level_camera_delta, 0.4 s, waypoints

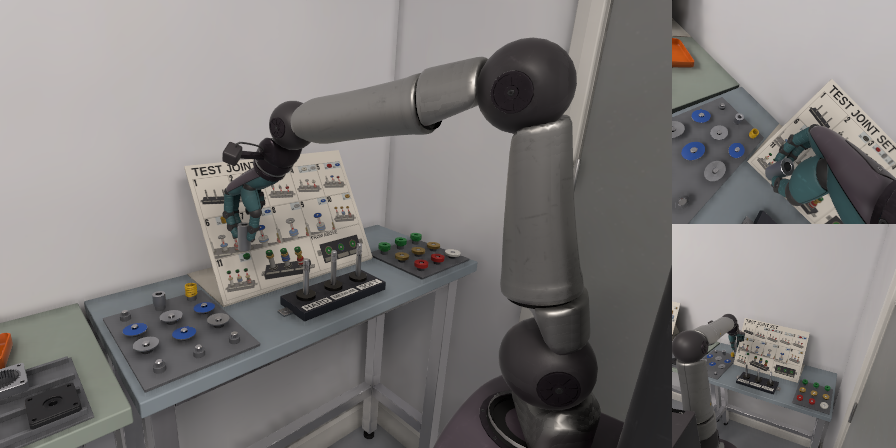R -164 277 761, -1 100 0, -77 -1 64, 17, tips 15 31 124, 24 63 125, 6 62 125, -10 43 56, -22 42 51. Base. Camera 428, 1 32 95, 100 -3 0

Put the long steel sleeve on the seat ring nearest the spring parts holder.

R614518525500503500485t501511497i499494499m499496499r500499501l501500500
